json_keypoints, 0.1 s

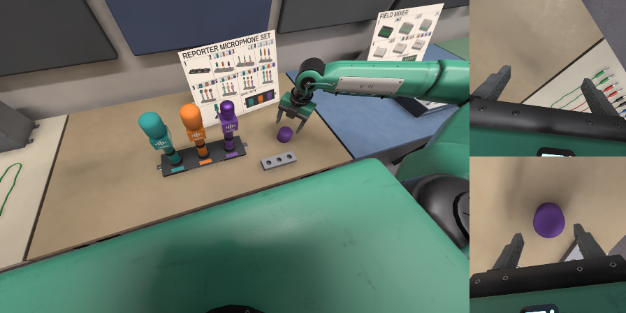R 461 -353 88, 0 0 -100, -81 -59 0, 78. L 448 459 297, -1 0 -100, -60 80 1, 110. Base. Camera 118 -20 567, 48 -15 -86, -30 -95 0
{"right": {"points": [460.6, -353.2, 207.7, 500.0, -324.2, 87.7, 421.1, -381.8, 87.7]}, "left": {"points": [449.2, 458.7, 416.7, 408.5, 510.8, 297.3, 487.1, 407.2, 296.1]}, "base": [0.0, 0.0, 0.000]}

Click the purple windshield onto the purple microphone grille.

{"right": {"points": [460.9, -354.9, 203.0, 500.3, -325.8, 83.1, 421.3, -383.5, 83.0]}, "left": {"points": [449.1, 458.7, 416.7, 408.4, 510.8, 297.4, 487.0, 407.2, 296.1]}, "base": [0.1, -0.1, 0.000]}
